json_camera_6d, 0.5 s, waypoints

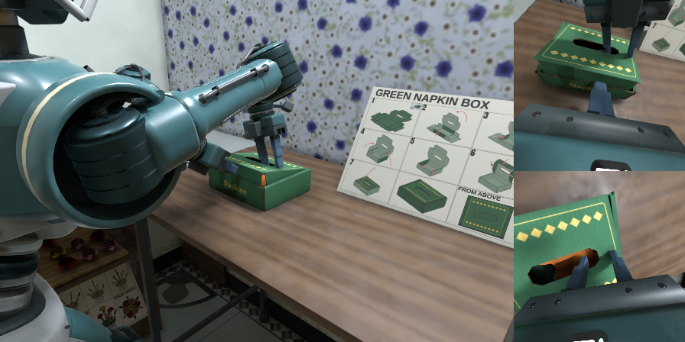R 40 -20 950, 22 96 16, 67 -3 -74, 40. L -62 -6 898, 57 34 74, 71 25 -66, 0. Base. Camera 421, -1 -93 -37
{"right": {"position": [0.040, -0.020, 0.950], "rotation": [0.713, -0.268, 0.648, 0.667, -0.027, -0.744], "gripper": 0.040}, "left": {"position": [-0.062, -0.006, 0.898], "rotation": [0.417, -0.904, 0.097, 0.705, 0.254, -0.662], "gripper": 0.000}, "base": [0.000, 0.000, 0.000]}

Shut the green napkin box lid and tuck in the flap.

{"right": {"position": [0.040, 0.003, 0.959], "rotation": [0.710, -0.269, 0.651, 0.671, -0.023, -0.741], "gripper": 0.040}, "left": {"position": [-0.146, -0.072, 0.937], "rotation": [0.557, -0.774, 0.300, 0.706, 0.251, -0.663], "gripper": 0.040}, "base": [0.000, 0.000, 0.000]}
